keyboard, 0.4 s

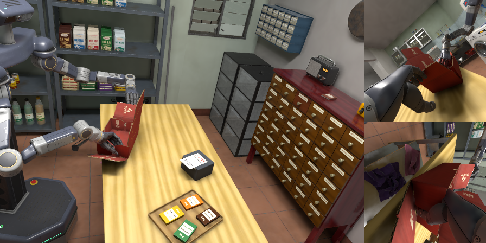R -200 879 1099, 76 64 -7, -11 24 97, 0, tips 22 40 124, 19 52 126, 5 47 123, -11 45 120, -27 49 110. L -199 811 1436, 15 74 -66, -16 68 72, 65, tips 15 -7 125, 21 -88 125, 4 -87 125, -13 -87 122, -27 -89 109. Base. Camera 1727, 8 51 86, 99 -15 0

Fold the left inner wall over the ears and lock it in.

R> thumb 0 -1 1 middle 0 -1 -1 L> r13 s30 i4 e6 j1 x1
